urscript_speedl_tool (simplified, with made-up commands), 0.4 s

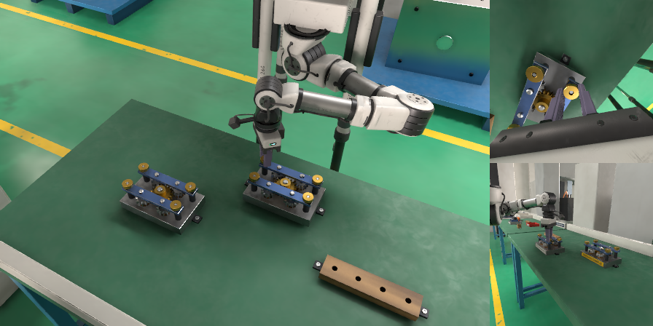R 52 793 766, 0 100 0, -24 0 97, 27. Base. Camera 887, -1 73 69, 100 1 0

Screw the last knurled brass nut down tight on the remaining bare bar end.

speedl(in_tool([0.001, 0.000, 0.002, 0.00, 0.00, 0.01]), a=5)
rq_move(159)
set_base([0.000, 0.000, 0.000])
